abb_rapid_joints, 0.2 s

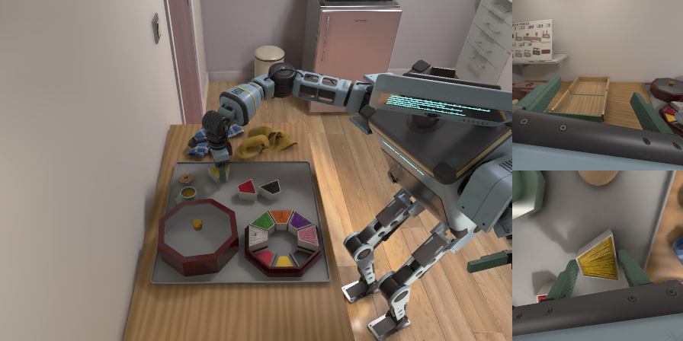R joints 132 49 -106 74 -81 83 34, 607 -388 42, 0 0 -100, -18 -98 0, 64. L joints 36 63 57 129 -96 68 -7, 430 453 388, 97 -25 -7, -26 -92 -30, 110. Torso joints 323. Base. Camera 954 577 970, -34 -66 -67, -89 45 0
T_ROB_R: MoveAbsJ [131.7,49.1,-106.4,74.2,-81.4,82.6,33.8], vmax, fine, tool0;
T_ROB_R: g_MoveTo 63.6;
T_ROB_L: MoveAbsJ [35.5,62.8,56.5,129.4,-95.7,68.0,-7.0], vmax, fine, tool0;
T_ROB_L: g_MoveTo 110.0;
Set_torso [322.8];
Set_base [0.0,0.0,0.0];

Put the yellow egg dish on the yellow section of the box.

T_ROB_R: g_MoveTo 51.6;
Set_base [-0.2,-0.1,0.0];
